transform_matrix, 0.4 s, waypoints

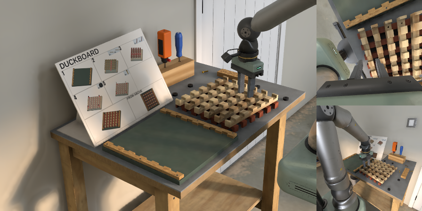R 334 57 118, 0 1 -100, 96 -29 0, 36. Base. Camera -463 1446 897, 58 -67 -46, -77 -64 -4
matrix: 0.288 0.958 0.001 0.334 0.958 -0.288 0.012 0.057 0.011 -0.003 -1.000 0.118; gripper: 0.036
base: 0.000 0.000 0.000

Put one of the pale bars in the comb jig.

matrix: 0.115 0.993 0.003 0.326 0.993 -0.115 0.001 0.018 0.001 0.003 -1.000 0.080
